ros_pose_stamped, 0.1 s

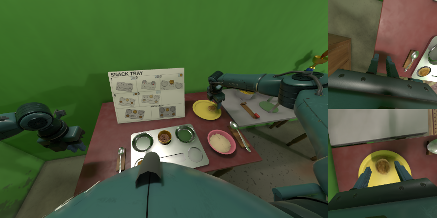R 594 -389 62, 9 -33 -94, -98 -19 -3, 66. L 337 322 113, 1 0 -100, 7 -100 0, 22. Base. Camera 109 -8 549, 69 -7 -72, -10 -100 0
right_pose: {position: {x: 0.5943, y: -0.3889, z: 0.0619}, orientation: {x: 0.759, y: -0.627, z: 0.145, w: 0.101}}
right_gripper: {position: 0.0664}
left_pose: {position: {x: 0.3368, y: 0.3223, z: 0.1125}, orientation: {x: -0.999, y: -0.036, z: -0.005, w: 0.001}}
left_gripper: {position: 0.0218}
base: {forward: 0.0000, left: 0.0000, turn_left: 0.000}

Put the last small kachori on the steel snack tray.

right_pose: {position: {x: 0.5957, y: -0.3870, z: 0.0529}, orientation: {x: 0.760, y: -0.626, z: 0.138, w: 0.105}}
